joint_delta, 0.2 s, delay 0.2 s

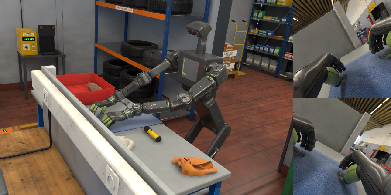R joints 59 6 -60 38 -8 -19 73, 773 -75 872, 54 18 -82, 83 0 55, 11, tips 15 34 124, 21 60 125, 4 61 125, -13 61 122, -27 62 109. L joints 60 6 -63 37 -8 -20 75, 772 65 872, 54 -18 -83, -84 1 -55, 12, tips 15 -34 124, 21 -60 125, 4 -61 125, -12 -61 122, -28 -63 110. Torso joints 430. Base. Camera 1439 1481 1670, -52 -78 -36, -84 53 8

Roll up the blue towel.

R509526464548535463507517t498485502i500503500m500502500r500502500l500503500 L510528462553533464510516t498514502i500497500m500498500r500498500l500498500 B500500500
